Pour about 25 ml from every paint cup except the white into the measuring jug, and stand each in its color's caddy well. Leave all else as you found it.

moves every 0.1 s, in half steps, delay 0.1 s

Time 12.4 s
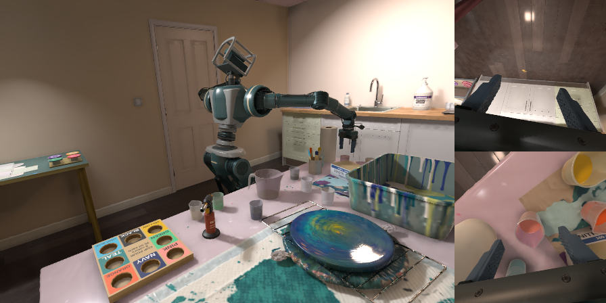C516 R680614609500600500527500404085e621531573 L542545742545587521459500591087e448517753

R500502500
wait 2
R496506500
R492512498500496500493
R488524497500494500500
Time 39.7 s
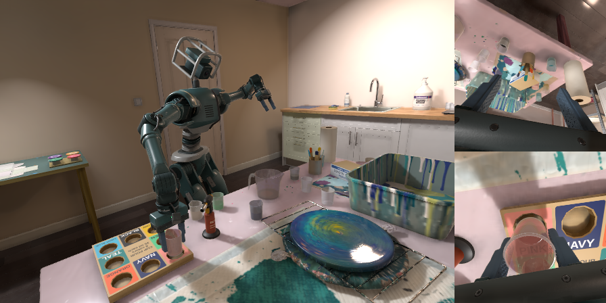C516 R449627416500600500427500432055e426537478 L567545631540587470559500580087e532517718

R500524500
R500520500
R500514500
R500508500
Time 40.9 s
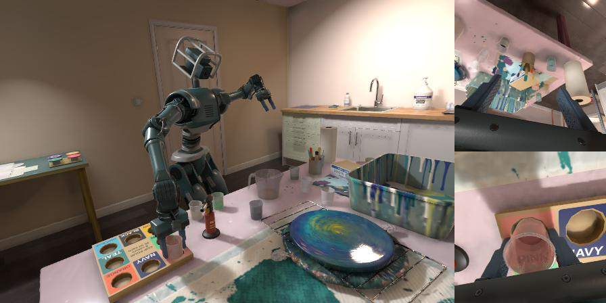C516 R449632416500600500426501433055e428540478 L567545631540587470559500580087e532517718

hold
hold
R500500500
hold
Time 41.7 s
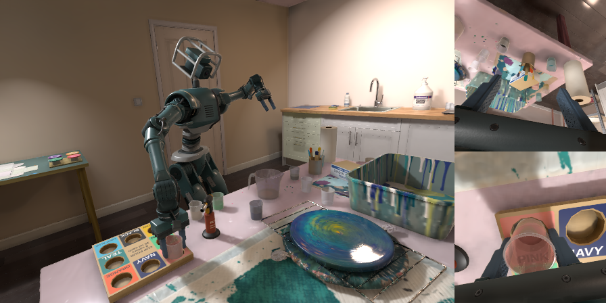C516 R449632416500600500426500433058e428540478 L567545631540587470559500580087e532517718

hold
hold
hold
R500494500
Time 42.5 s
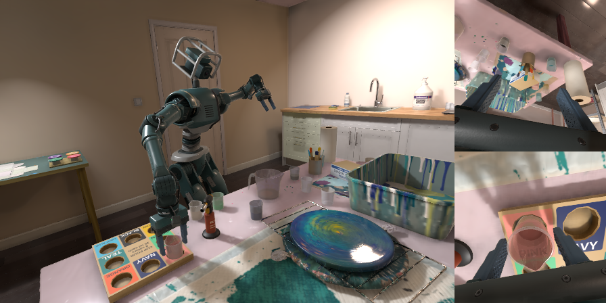C516 R449625416500600500426500433070e424536478 L567545631540587471559500580087e532517718

R502414501
R501404503500498500500
R503404508499498502500
R508414521501494503500
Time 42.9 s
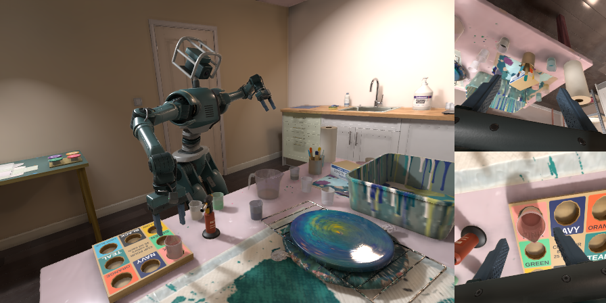C516 R449605417500600500427500432070e415529480 L567545631540587471559500580087e532517718

R517430539502488505503
R527450561506482507500
R535470581505478509504
R541486597506474511500
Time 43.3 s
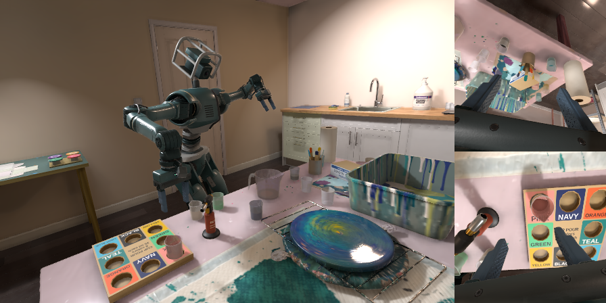C516 R454594429495600501436498424075e407527483 L567545631540587471559500580087e532517718

R544496605507472512500
R546502610507470512500
R545502612507470512505
R547500611507470512500
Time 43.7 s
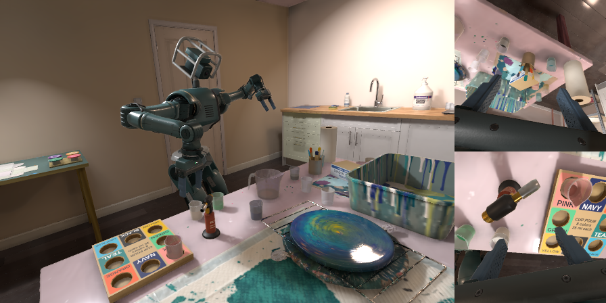C516 R464593452485599503454496411080e406526483 L567545631540587471559500580087e532517718

R547502611507470512500
R547502611507470512500
R546500610507470512504
R545502607507470512500
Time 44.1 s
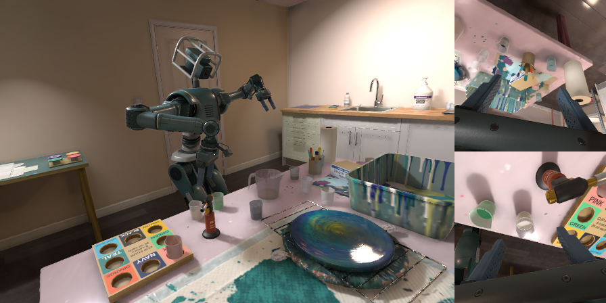C516 R474593475475597503475496403084e414528480 L567545631540587471559500580087e532517718

R544510600507472512500e571514480
R537526586506476511500e571514485
R528542566505482509500e564516490
R519562544505488504500
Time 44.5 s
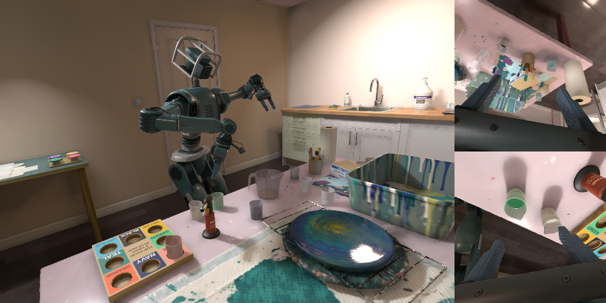C516 R482598494467594501493499400084e429532477 L567545631540587471559500580087e532517718

R511574527504494502500
R505572513
R503560504
R500542500
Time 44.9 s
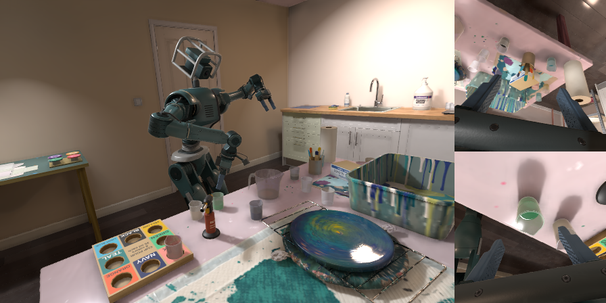C516 R484613497466594501496500400084e435536477 L567545631540587470559500580087e532517718

R500524500
R500510500
hold
hold
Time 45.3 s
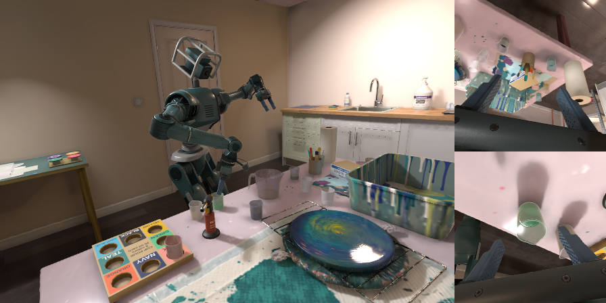C516 R484616497466594501496500400084e436537477 L567545631540587470559500580087e532517718

hold
hold
R498506499
R494514499500502500495
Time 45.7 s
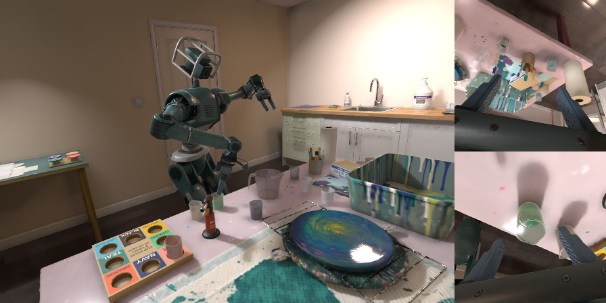C516 R484616497466594501496500400084e435538477 L567545631540587470559500580087e532517718

R488524501499504502500
R484534501499506502493
R482544500500504500495
R481548502500502500495
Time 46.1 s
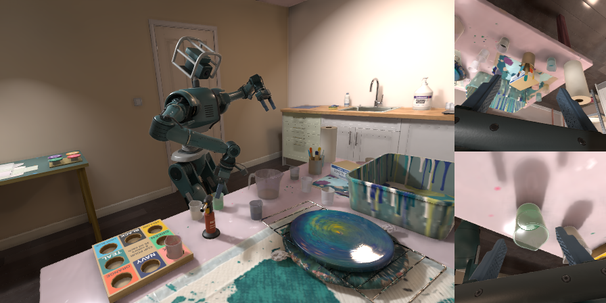C516 R481623497465594502493500400074e435539477 L567545631540587470559500580087e532517718

R483546503
R486538502500502500492
R491526500
R494516499
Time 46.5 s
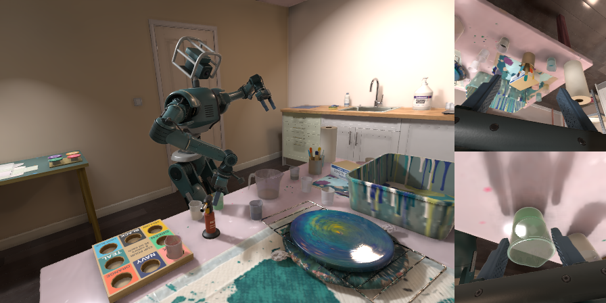C516 R478632498465594503492500400064e435542478 L567545631540587470559500580087e532517718

hold
R498502499
R500500500500500500493
hold
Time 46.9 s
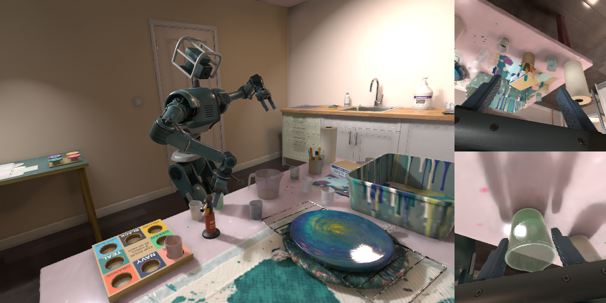C516 R477632498465594503492500400057e435542478 L567545631540587470559500580087e532517718

R500500500500500500493
hold
hold
hold
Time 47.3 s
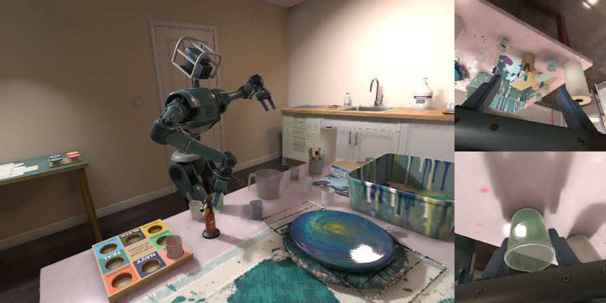C516 R477632498465594503492500400055e435542478 L567545631540587470559500580087e532517718

R500500500500500500493
hold
hold
R498500499
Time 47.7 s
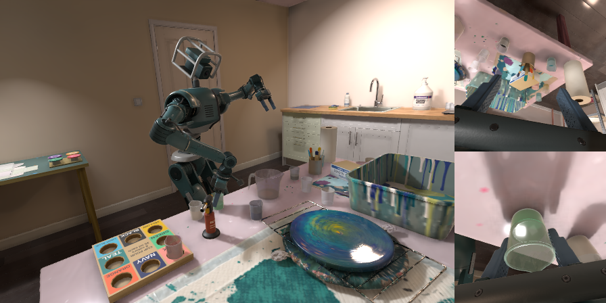C516 R477632498465594503492500400055e435542478 L567545631540587470559500580087e532517718

hold
hold
hold
R500492500
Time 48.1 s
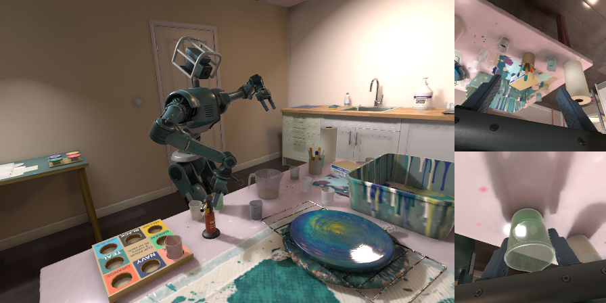C516 R477632497465594503492500400055e435542478 L567545631540587470559500580087e532517718

R502482501
R504468502500496500500
R509454504500490500500
R518438509500482500500
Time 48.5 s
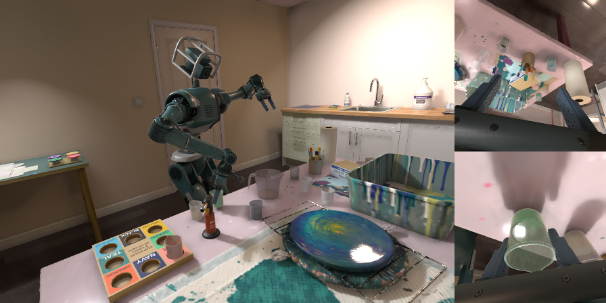C516 R478626498466594501495500400055e434540478 L567545631540587471559500580087e532517718

R529430514500470500500
R540426519500458500500e532486497
R552426525500448500500e546488497
R560432528500442500500e564488501
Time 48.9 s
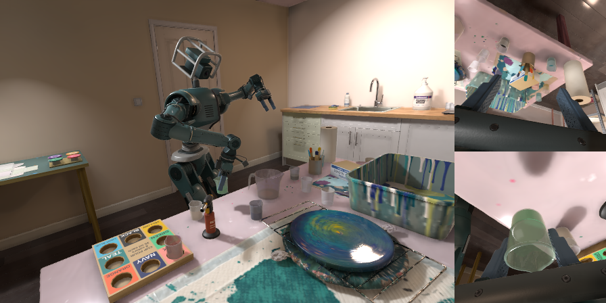C516 R486610502467594491524500403055e439537477 L567545631540587471559500580087e532517718

R564442532500440500500e571490505
R572454536500438500500e575498509
R577466538500438500500e583502517
R582478541500440500500e585496520
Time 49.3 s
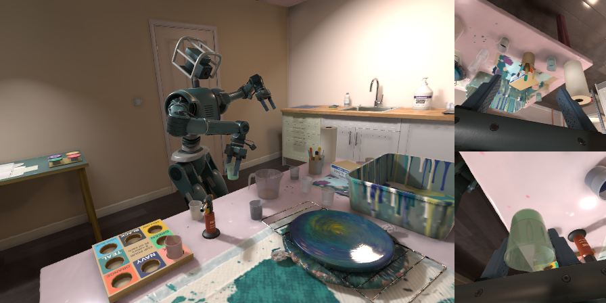C516 R502600509474594477565500424055e456536479 L567545631540587471559500580087e532517718

R588486543501440498500
R591492547501438498500
R592492548501436498500
R591494547500438500500
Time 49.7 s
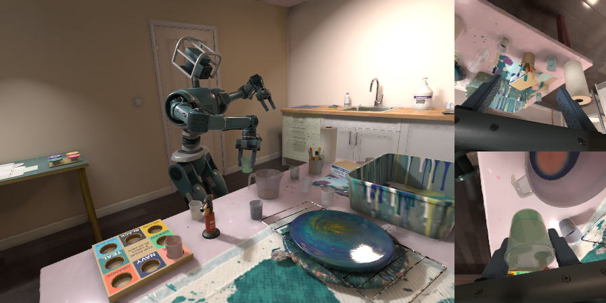C516 R521598519487594469592500461055e474535486 L567545631540587471559500580087e532517718

R587494545500442500500
R573494538500450500500
R556494531501460498500
R537496520501474498500
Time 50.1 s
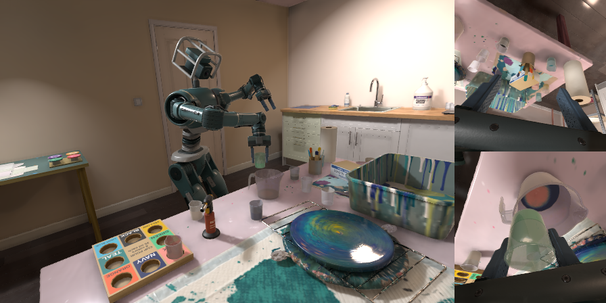C516 R537596527499594466600500498055e486534493 L567545631540587471559500580087e532517718

R523498513500486500500
R511500505502494501500
hold
R498500499
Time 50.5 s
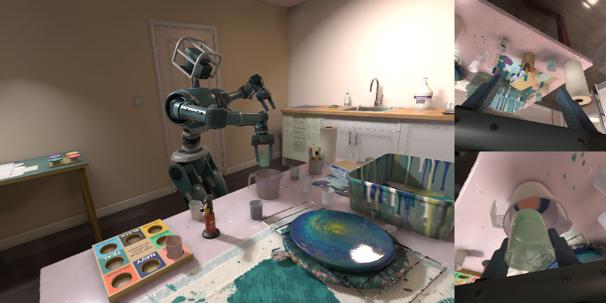C516 R540596529501594466600500505055e487534495 L567545631540587470559500580087e532517718

hold
hold
hold
R502500501504500500500
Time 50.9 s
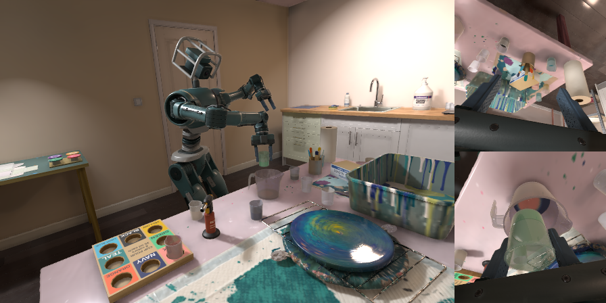C516 R540596529501594467600500504055e487534495 L567545631540587470559500580087e532517718

R505500503513500500500
R506498507529500500500
R507498510541500502500
R507500510547500502500
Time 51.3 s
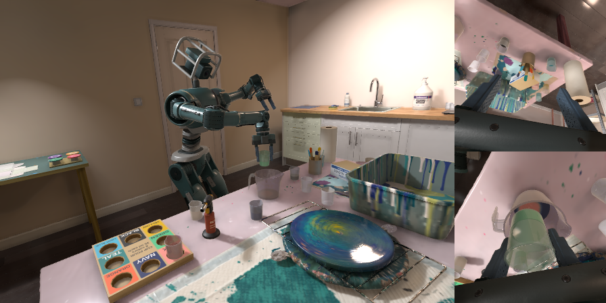C516 R541596530501599485600500505055e483536491 L567545631540587470559500580087e532517718

R504502511547500502500
R505502509550500501500
R505502509550500501500
R504502506550500501500
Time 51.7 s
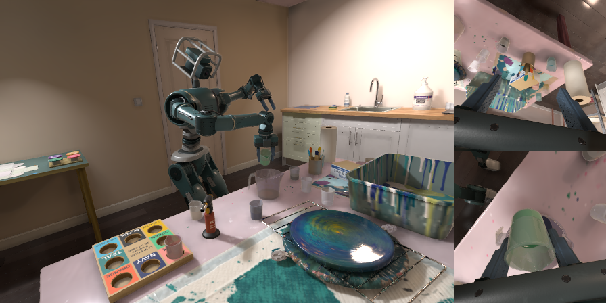C516 R542597532499598522600500505055e475540487 L567545631540587470559500580087e532517718

R501504507549500503500
R500506504549500503500
R500504504546500502500
R502504501541500502500
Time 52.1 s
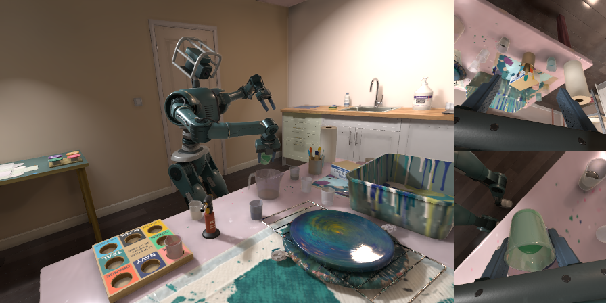C516 R542598533498584555600500505055e471547486 L567545631540587470559500580087e532517718

R500504500535500501500
R500504500530500501500
R500504500526500501500
R500504500519500502500
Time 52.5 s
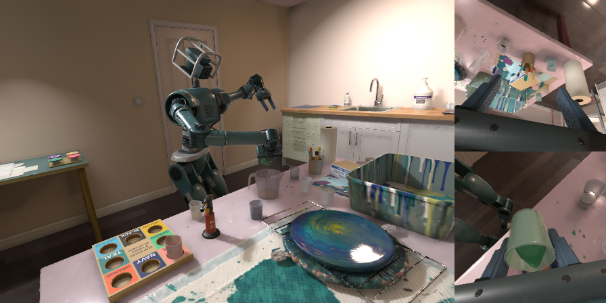C516 R542598533497568573600499504055e470552488 L567545631540587470559500580087e532517718

R500502500511500501500
hold
R500500500502500501500
hold
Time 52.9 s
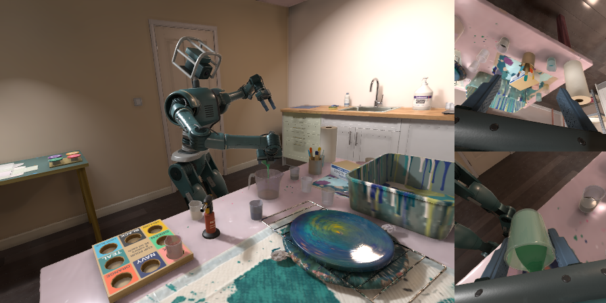C516 R542599533497564577600499504055e470554488 L567545631540587470559500580087e532517718

hold
hold
hold
hold
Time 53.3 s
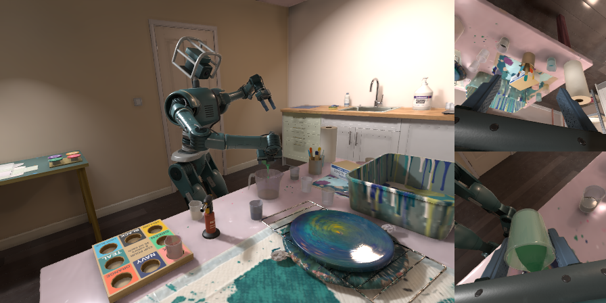C516 R542599533497564577600500504055e470554488 L567545631540587470559500580087e532517718

hold
R498500499504500500500
R499500497511500501500
R499502497517500501500
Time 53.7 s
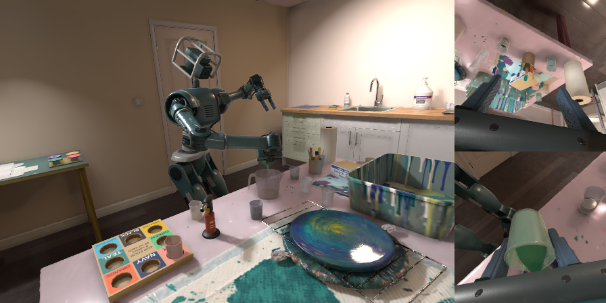C516 R542599533497561579600500504055e470555489 L567545631540587470559500580087e532517718

R499504497521500503500
R499504497519500502500
R501500498513500500500
R500500500
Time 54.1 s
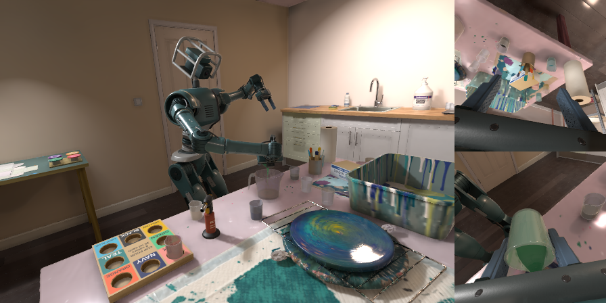C516 R542599532496550586600500504055e471558491 L567545631540587470559500580087e532517718

hold
hold
hold
hold
